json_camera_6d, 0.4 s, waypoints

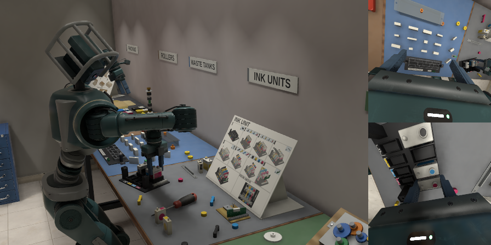R -122 206 1714, 4 96 27, 72 -21 66, 49. L -309 -164 2085, 40 89 23, 37 8 -93, 110. Base. Camera 703, -4 -96 -27
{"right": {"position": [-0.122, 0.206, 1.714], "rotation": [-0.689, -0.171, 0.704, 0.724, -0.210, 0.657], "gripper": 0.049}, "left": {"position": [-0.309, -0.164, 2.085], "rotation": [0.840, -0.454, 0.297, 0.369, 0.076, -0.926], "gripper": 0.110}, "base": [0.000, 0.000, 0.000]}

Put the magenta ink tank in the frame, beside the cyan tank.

{"right": {"position": [-0.122, 0.210, 1.715], "rotation": [-0.689, -0.171, 0.705, 0.724, -0.210, 0.657], "gripper": 0.037}, "left": {"position": [-0.309, -0.164, 2.085], "rotation": [0.840, -0.454, 0.297, 0.369, 0.076, -0.926], "gripper": 0.110}, "base": [0.000, 0.000, 0.000]}
